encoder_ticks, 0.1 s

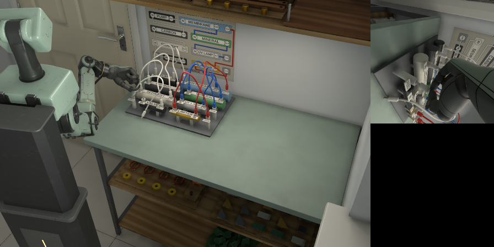R joints -18 40 70 -64 -98 -11, 711 -27 125, -34 -83 -43, 94 -29 -19, 0, tips 22 48 130, 26 64 130, 8 54 75, -13 52 67. Torso joints 576. Base. Camera -783 -624 1249, 74 18 -65, 21 -98 -4
1847,2505,2842,1324,934,1919,0,22,48,130,26,64,130,8,54,75,-13,52,67,576,0,0,2048

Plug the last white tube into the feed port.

1846,2505,2841,1323,934,1919,0,24,62,121,28,52,123,8,54,75,-14,52,67,576,0,0,2048
